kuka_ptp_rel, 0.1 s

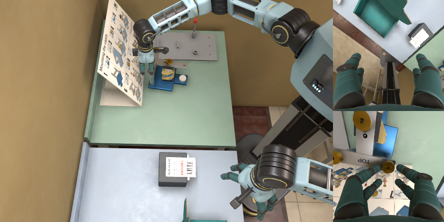R joints 1 81 -10 76 -97 78 114, 385 -598 144, 0 1 -100, 59 81 0, 32, tips 18 -24 131, 19 24 131, -19 23 131, -19 -23 131. L joints 109 13 -94 70 -73 96 -33, 519 32 386, 0 0 -100, 0 -100 0, 112, tips 19 66 131, 19 -66 131, -19 -66 131, -19 66 131. Torso joints 853. Camera 799 17 1139, -31 -35 -88, -78 63 2

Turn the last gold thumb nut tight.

R: PTP_REL {A1 -1.71, A2 1.45, A3 -0.02, A4 1.55, A5 1.47, A6 -1.61, A7 -11.44}
R: GRIP(31.7)
